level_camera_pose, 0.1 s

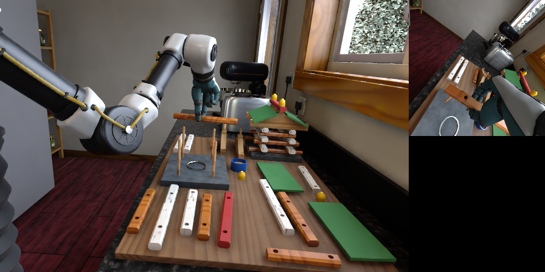R -4 177 829, 0 100 1, 18 -1 98, 19, tips 15 29 124, 24 63 125, 6 62 125, -10 42 56, -22 41 51. Base. Camera 366, 2 28 96, 100 -6 0
R499544457500600501518499598019t500500500i500500500m500500500r500500500l500500500 B500500500

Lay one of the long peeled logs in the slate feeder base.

R495547463500600502502498600004t502522492i498490496m499488495
